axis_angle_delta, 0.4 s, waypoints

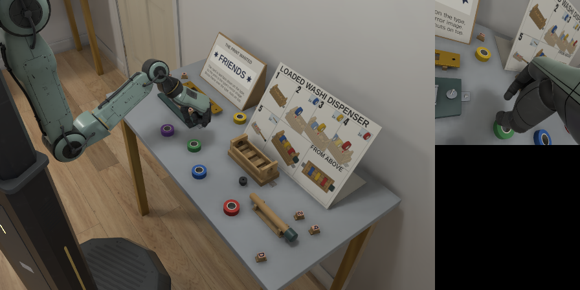R 463 -223 81, 1 0 -100, 45 -89 1, 14, tips 20 33 148, 20 80 150, 8 52 90, -13 48 80. Base. Camera -468 -767 996, 65 32 -69, 45 -89 1

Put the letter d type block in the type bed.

position: -10.0 -11.8 0.0; rotation: -0.02 0.03 -1.00 24.1; gripper: 1.4; thumb: 0.0 0.0 0.0; index: 0.0 0.0 -0.1; middle: 0.0 0.0 0.0; ring: 0.0 0.0 0.0
base: 0.0 0.0 0.0
